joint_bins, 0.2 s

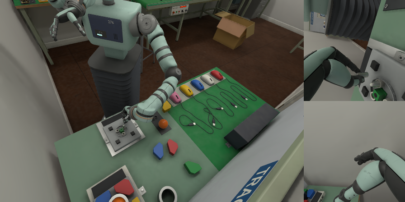R joints 140 45 -90 131 109 -111 -134, 379 3 460, 68 51 -53, 60 -80 1, 81, tips 13 -10 103, 18 89 104, 3 90 105. L joints 42 47 -34 77 140 -111 -92, 463 220 86, 27 -37 -89, 81 59 0, 2, tips 13 -28 105, 14 -48 106, 6 -37 58. Torso joints 358. Base. Camera 829 383 742, -63 -5 -78, -20 98 9

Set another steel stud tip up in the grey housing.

128 128 128 128 128 128 128 255 128 128 128 128 128 128 128 128 128 156 105 118 76 133 107 113 0 128 128 128 128 128 128 128 128 128 128 128 128 128
